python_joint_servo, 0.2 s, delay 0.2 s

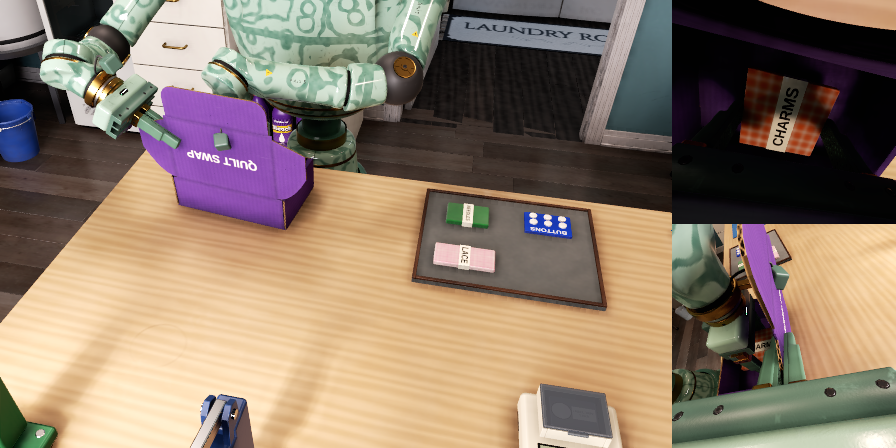R joints 34 35 -20 97 122 -95 -24, 483 -147 1033, 9 86 -51, 99 -14 -6, 2. L joints 60 -2 -72 80 95 -125 108, 419 -59 919, 0 1 -100, -15 -99 -1, 89. Torso joints 388. Base. Camera 1326 294 1588, -76 -15 -63, -20 98 1
right.servo_j([0.589, 0.604, -0.349, 1.696, 2.130, -1.651, -0.412])
right.gripper.move(0.002)
left.servo_j([1.046, -0.028, -1.254, 1.394, 1.666, -2.180, 1.878])
left.gripper.move(0.089)
torso.move(0.388)
base.move(0.000, 0.000, 0.000)

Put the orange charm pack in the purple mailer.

right.servo_j([0.589, 0.604, -0.349, 1.694, 2.130, -1.653, -0.412])
right.gripper.move(0.000)
left.servo_j([1.005, -0.026, -1.255, 1.364, 1.584, -2.118, 1.809])
left.gripper.move(0.086)
